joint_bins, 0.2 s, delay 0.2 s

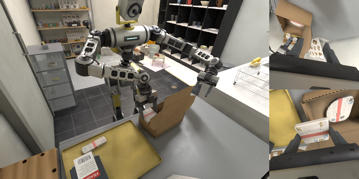R joints 81 31 -95 94 63 -71 63, 523 -103 922, 34 3 -94, -9 100 0, 81. L joints 57 51 -55 74 111 -64 -62, 564 230 983, 28 -71 -64, 93 36 0, 60. Torso joints 460. Base. Camera 949 -432 1451, -72 40 -57, 47 88 2

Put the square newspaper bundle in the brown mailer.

119 105 127 108 121 130 134 175 128 128 128 128 128 128 128 139 128 128 128 128
